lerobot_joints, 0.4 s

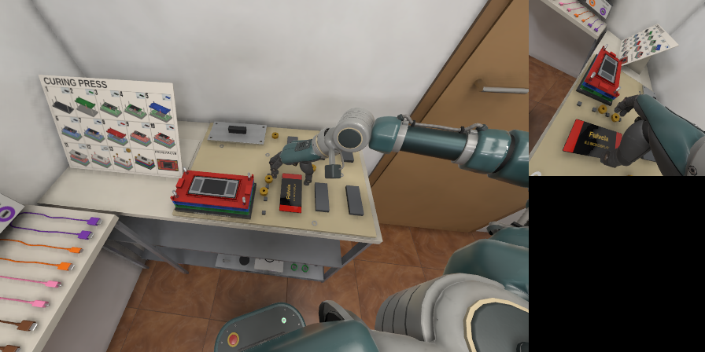R joints 88 80 -101 124 90 -43 -12, 431 -199 105, 1 1 -100, 60 80 2, 76, tips 15 1 124, 24 92 125, 7 92 126, -10 40 66, -22 39 59. Torso joints 616. Base. Head -17 53. Camera 122 -27 578, 57 -17 -80, -29 -96 0
{"j1.pos": 88.0, "j2.pos": 79.8, "j3.pos": -100.7, "j4.pos": 123.7, "j5.pos": 90.1, "j6.pos": -42.5, "j7.pos": -12.0, "grip.pos": 79, "thumb_x.pos": 14.7, "thumb_y.pos": 1.0, "thumb_z.pos": 124.3, "index_x.pos": 23.6, "index_y.pos": 92.1, "index_z.pos": 125.4, "middle_x.pos": 6.7, "middle_y.pos": 92.3, "middle_z.pos": 125.5, "ring_x.pos": -10.0, "ring_y.pos": 40.1, "ring_z.pos": 65.7, "little_x.pos": -21.8, "little_y.pos": 38.6, "little_z.pos": 59.2, "t1.pos": 615.6, "forward.pos": 0.0, "left.pos": 0.0, "turn_left.pos": 0.0, "pan.pos": -17.1, "tilt.pos": 53.3}

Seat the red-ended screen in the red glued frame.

{"j1.pos": 82.3, "j2.pos": 77.8, "j3.pos": -101.8, "j4.pos": 116.4, "j5.pos": 103.4, "j6.pos": -40.8, "j7.pos": -39.4, "grip.pos": 79, "thumb_x.pos": 14.6, "thumb_y.pos": 1.3, "thumb_z.pos": 124.3, "index_x.pos": 23.6, "index_y.pos": 91.9, "index_z.pos": 125.4, "middle_x.pos": 6.7, "middle_y.pos": 92.1, "middle_z.pos": 125.5, "ring_x.pos": -10.0, "ring_y.pos": 40.2, "ring_z.pos": 65.9, "little_x.pos": -21.3, "little_y.pos": 39.0, "little_z.pos": 59.1, "t1.pos": 615.6, "forward.pos": 0.0, "left.pos": 0.0, "turn_left.pos": 0.0, "pan.pos": -17.0, "tilt.pos": 53.3}
